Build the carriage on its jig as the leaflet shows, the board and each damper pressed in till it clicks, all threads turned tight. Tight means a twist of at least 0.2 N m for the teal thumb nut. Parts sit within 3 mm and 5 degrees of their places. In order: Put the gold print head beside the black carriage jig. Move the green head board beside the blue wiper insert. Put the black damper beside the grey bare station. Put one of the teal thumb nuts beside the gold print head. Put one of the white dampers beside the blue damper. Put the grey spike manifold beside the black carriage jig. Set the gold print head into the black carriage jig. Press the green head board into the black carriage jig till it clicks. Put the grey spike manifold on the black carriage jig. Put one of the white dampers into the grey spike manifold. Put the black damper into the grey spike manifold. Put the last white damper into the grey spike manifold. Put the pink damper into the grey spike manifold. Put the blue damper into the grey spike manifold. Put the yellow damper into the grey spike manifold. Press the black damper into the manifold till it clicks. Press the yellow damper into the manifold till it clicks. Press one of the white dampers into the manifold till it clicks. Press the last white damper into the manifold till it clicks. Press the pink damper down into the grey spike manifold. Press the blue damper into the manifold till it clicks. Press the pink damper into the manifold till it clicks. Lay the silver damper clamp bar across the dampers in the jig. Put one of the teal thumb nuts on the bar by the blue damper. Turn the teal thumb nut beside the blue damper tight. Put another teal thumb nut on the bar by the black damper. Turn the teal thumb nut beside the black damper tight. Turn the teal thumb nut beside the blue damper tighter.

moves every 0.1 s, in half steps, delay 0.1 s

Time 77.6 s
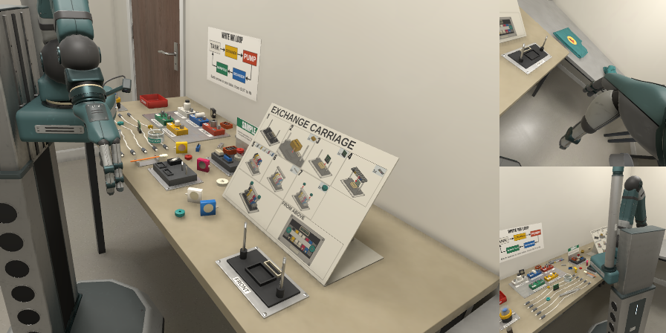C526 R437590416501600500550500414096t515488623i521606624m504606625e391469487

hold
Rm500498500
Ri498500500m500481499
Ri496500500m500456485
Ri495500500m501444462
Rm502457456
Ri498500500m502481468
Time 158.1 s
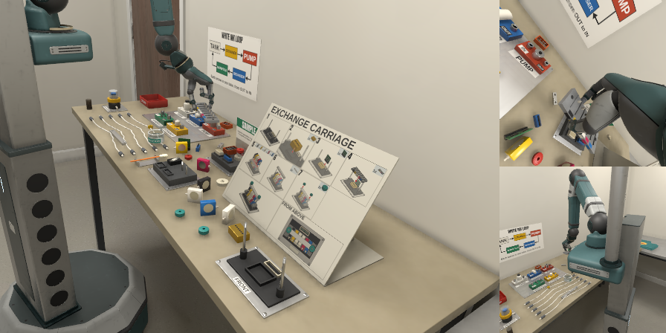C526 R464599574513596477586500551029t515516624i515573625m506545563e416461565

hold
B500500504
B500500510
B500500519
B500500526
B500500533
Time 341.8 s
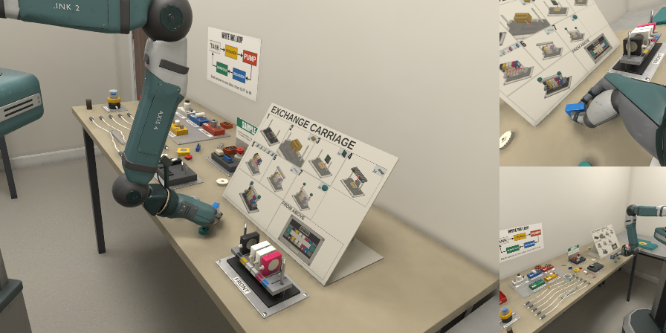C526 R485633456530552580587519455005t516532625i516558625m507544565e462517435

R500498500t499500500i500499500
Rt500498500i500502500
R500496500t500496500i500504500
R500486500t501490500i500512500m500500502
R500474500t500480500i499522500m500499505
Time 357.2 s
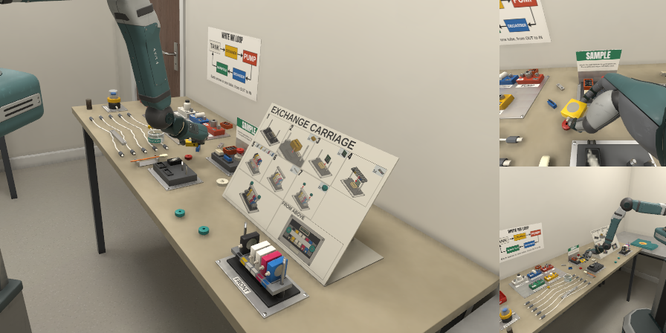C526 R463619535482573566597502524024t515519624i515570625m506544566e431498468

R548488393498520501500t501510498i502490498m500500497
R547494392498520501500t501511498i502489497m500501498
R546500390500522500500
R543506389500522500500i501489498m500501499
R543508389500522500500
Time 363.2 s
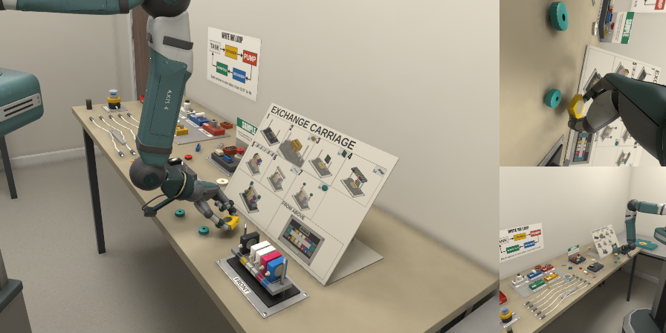C526 R497631445572565475533499594024t515519625i515570625m506544567e462506435

R500500500
R500498500
R500490500t500505499
R500482500501502502500i501495499
R501476497510508505500
R502474496524518511500
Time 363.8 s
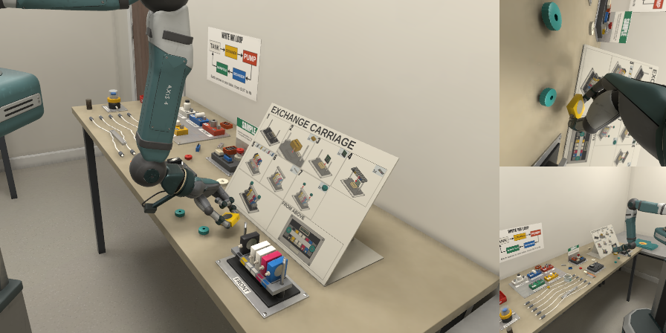C526 R496628445571566475534498594024t515519624i515570625m506544567e461504435

R504480495540530517500
R505488492552540521500
R502494489560544523500
R504498488563546524500t500506499m500500499
R504502488565548523500t500507499i500494499
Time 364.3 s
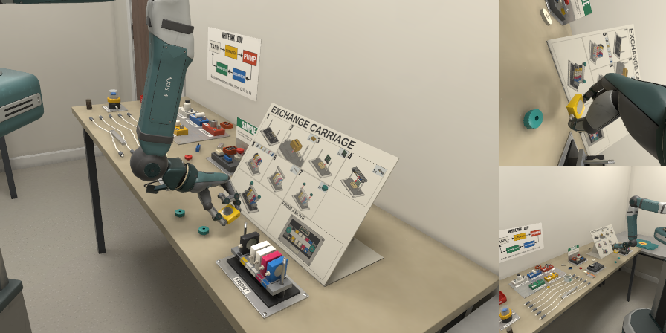C526 R496625443551585489565470570024t515519624i515570625m506544567e462499431

R503502486565546523500t501508499i501493499m500500498
R502504485565546523500t501509499i501492499m500500497
R503506486563546521500t501510498i501491498
R502508485565546520500t501511498i501489498m500501498
R502508485567546519500
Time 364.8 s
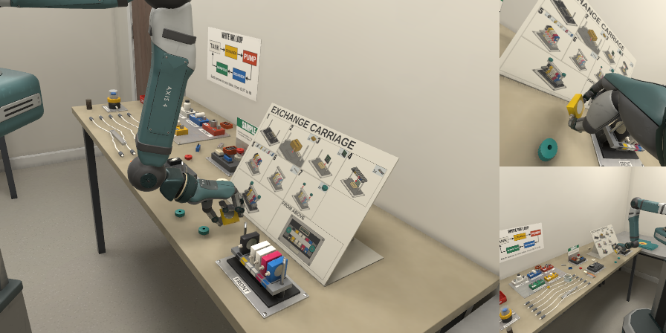C526 R497626441535590525591461513023t515520624i515570625m506544564e465502426

R502510485567544519500m500501499
R502512485567544519500
R503514486563540517500
R503516486555536515500
R502522489543528511500t501509499i501491498
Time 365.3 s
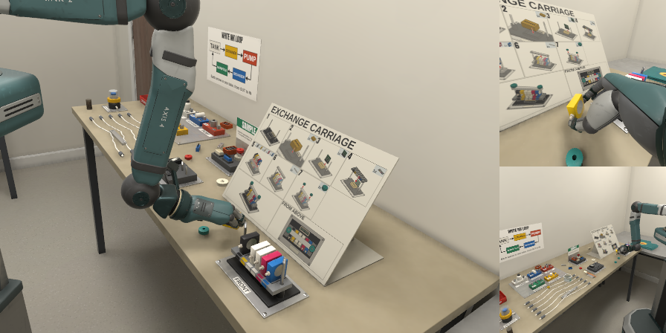C526 R497629439538570561590487459024t515520624i515570626m506545563e467511422

R502522492529520508500t501505500i501495499
R502514496515510505500m500499501
Ri500496499m500499502
Rm500499503
Rt500505499
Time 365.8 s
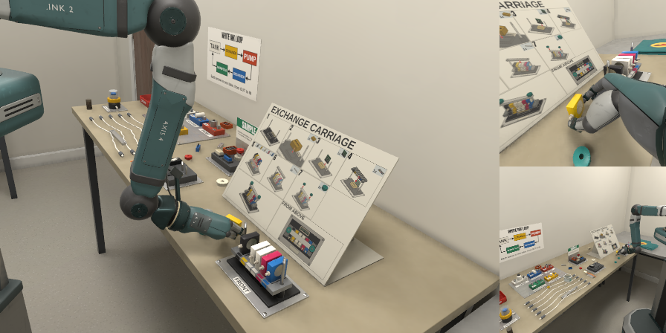C526 R498632438542560568585501447024t516519625i515570625m506544564e467517420

hold
R500500500
R499506498496498493500t500504499m500500501
R498514497490494480500
R497518495489494479500m500500502
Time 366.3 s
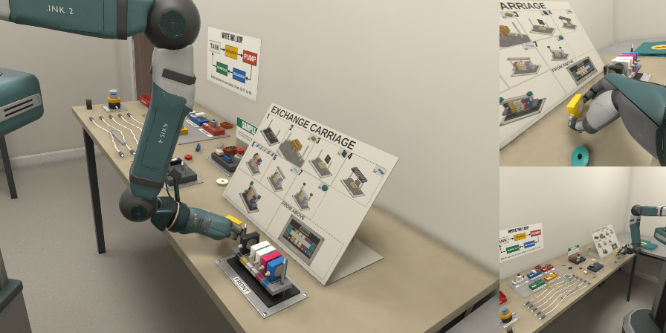C526 R498633438543560568586496448024t515519624i515570625m506544566e468518420

R499516498
R500512500
R500510500500500500500
R500506500
hold
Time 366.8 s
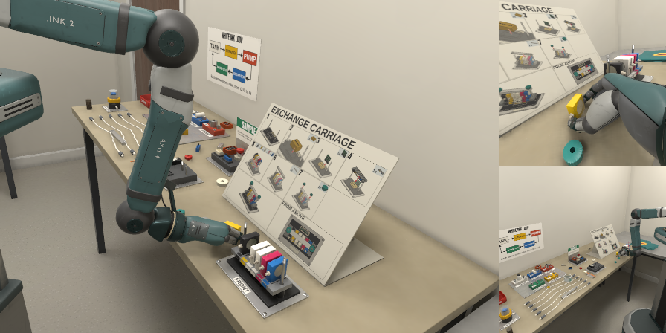C526 R498636437546559566586488451024t517519624i515571625m506544568e467525420

hold
hold
Rt498505500
Ri501494499m500500499
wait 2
Rt498502500i500497500
Rt500500499i499500500m500500501
Rt500498500i500502500
Rt500495500i500504500
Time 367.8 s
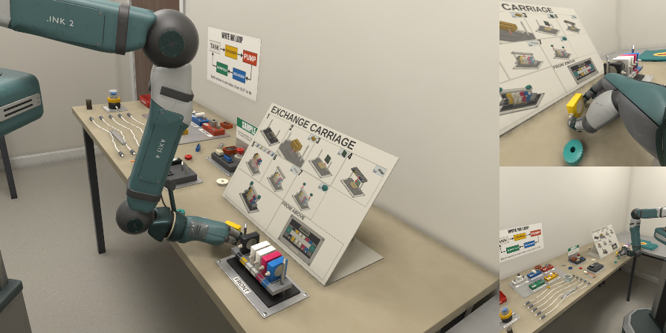C526 R498636437546559566586488451024t517519624i515571626m506544567e467525420

Rt499489501i501512500m500500502
Rt497482500i500516500m500500504
Rt496481499i500512499m500500505
Rt495483499i500505500
Rt494488498i500501500
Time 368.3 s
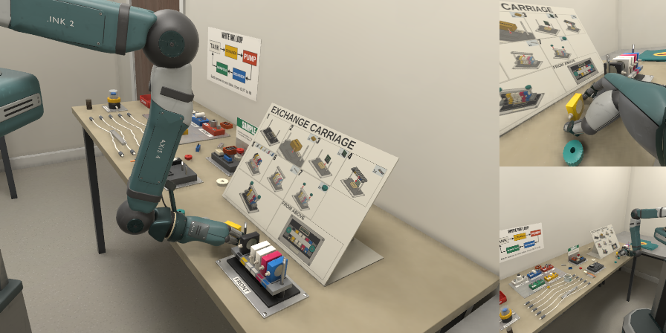C526 R498636437546559566586488451044t519507625i515587626m506544571e467526420

Rt493492498m500500501
Rt492494499
Rt493496499
Rt493497500m500500501
Rt491499499
Rt490500499
Rt490501499
R499502498t489502499
